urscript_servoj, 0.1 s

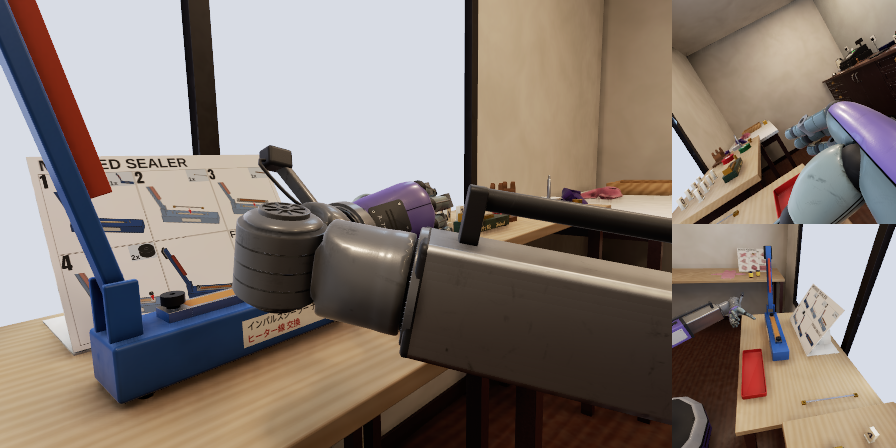R joints -35 101 165 -96 -112 147, 650 148 176, 72 -67 -20, -61 -74 29, 93, tips 15 -10 122, 21 103 119, 4 105 123, -13 105 119, -28 102 98. Torso joints 346. Base. Camera 300 538 236, 75 -65 -13, -66 -75 -4
servoj([-0.6090, 1.7628, 0.165, -1.6689, -1.9576, 2.5651])
rq_move(0)
set_thumb([0.015, -0.010, 0.122])
set_index([0.021, 0.103, 0.119])
set_middle([0.004, 0.105, 0.123])
set_ring([-0.013, 0.105, 0.119])
set_little([-0.028, 0.102, 0.098])
set_torso([0.346])
set_base([0.000, 0.000, 0.0000])

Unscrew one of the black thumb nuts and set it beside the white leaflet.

set_base([0.022, 0.009, 0.0000])
